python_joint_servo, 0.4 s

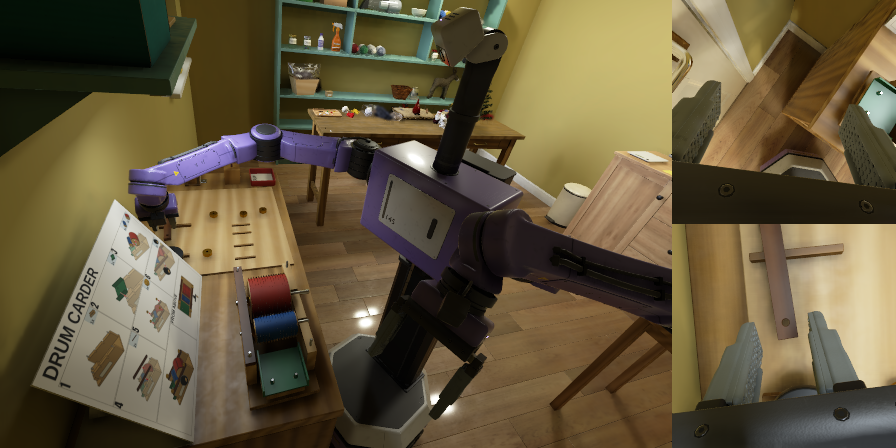R joints 94 49 78 60 33 119 77, 581 -506 83, -15 -42 -90, -95 31 2, 38. L joints 152 65 54 120 69 94 23, 490 270 295, 50 1 -87, 3 -100 0, 94. Torso joints 762. Base. Camera 754 355 698, -58 -57 -58, -76 64 13
right.servo_j([1.638, 0.863, 1.362, 1.045, 0.583, 2.085, 1.338])
right.gripper.move(0.038)
left.servo_j([2.659, 1.143, 0.940, 2.103, 1.209, 1.647, 0.406])
left.gripper.move(0.094)
torso.move(0.762)
base.move(0.000, 0.000, 0.000)

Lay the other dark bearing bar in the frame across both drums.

right.servo_j([1.614, 0.873, 1.372, 1.044, 0.587, 2.053, 1.355])
left.servo_j([2.658, 1.142, 0.941, 2.102, 1.211, 1.647, 0.407])
